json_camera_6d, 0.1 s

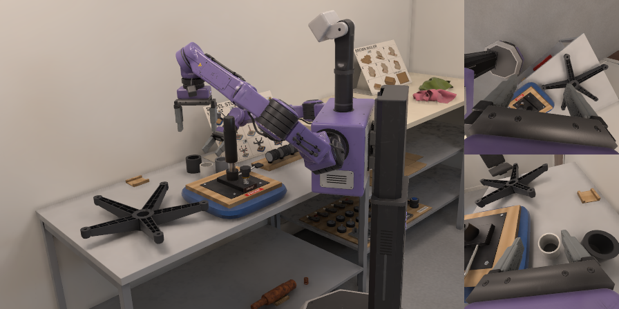R -90 -15 2325, -57 74 -35, -68 -19 70, 76. L -106 -84 1613, 6 94 34, -98 -1 18, 94. Base. Camera 1600, -6 -94 -34
{"right": {"position": [-0.090, -0.015, 2.325], "rotation": [-0.453, -0.644, -0.617, -0.683, -0.193, 0.704], "gripper": 0.076}, "left": {"position": [-0.106, -0.084, 1.613], "rotation": [-0.168, 0.346, -0.923, -0.984, -0.005, 0.177], "gripper": 0.094}, "base": [0.000, 0.000, 0.000]}

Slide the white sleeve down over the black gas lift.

{"right": {"position": [-0.096, -0.003, 2.343], "rotation": [-0.472, -0.630, -0.617, -0.651, -0.223, 0.726], "gripper": 0.076}, "left": {"position": [-0.106, -0.084, 1.613], "rotation": [-0.168, 0.346, -0.923, -0.984, -0.005, 0.177], "gripper": 0.094}, "base": [0.000, 0.000, 0.000]}
